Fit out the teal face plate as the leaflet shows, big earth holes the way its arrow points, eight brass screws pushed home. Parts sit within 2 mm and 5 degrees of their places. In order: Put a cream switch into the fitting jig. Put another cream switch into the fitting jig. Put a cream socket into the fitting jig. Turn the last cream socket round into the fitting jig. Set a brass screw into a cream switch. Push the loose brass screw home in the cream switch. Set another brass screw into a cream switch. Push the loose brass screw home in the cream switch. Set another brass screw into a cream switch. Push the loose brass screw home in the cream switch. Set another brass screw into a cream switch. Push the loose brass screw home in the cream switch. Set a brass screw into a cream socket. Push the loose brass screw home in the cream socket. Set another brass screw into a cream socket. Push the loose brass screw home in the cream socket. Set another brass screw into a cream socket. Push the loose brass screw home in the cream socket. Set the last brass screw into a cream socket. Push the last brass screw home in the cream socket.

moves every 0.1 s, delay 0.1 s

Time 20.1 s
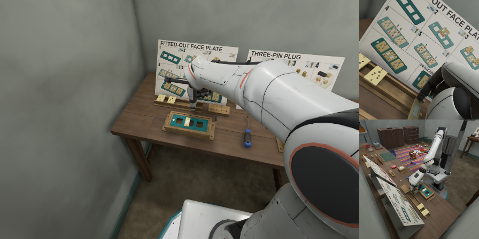C549 R520632387500600501524499597030t522531676i522603678m509562591r486559581l470559574e544531257

R494500461m500502498r499502498
R495501468
R497502475
R498503483
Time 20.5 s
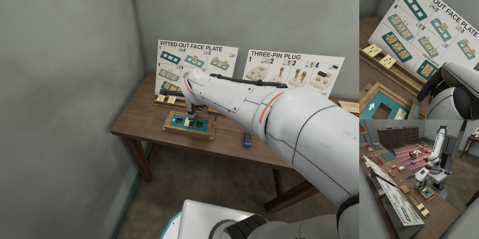C549 R517632371500600502524498597031t522531676i522603678m509564589r486560580l469560572e548531245

R499505491
hold
hold
R501500499499500500500
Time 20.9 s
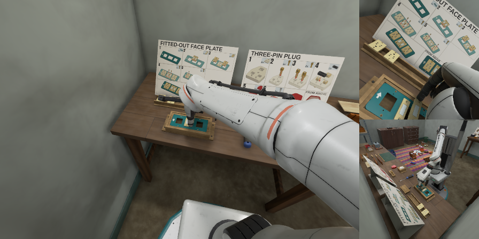C549 R517634368500600501524499597031t522531676i522603678m509564589r486560580l469560572e548531244

hold
hold
R500501500
R499503499500501500500
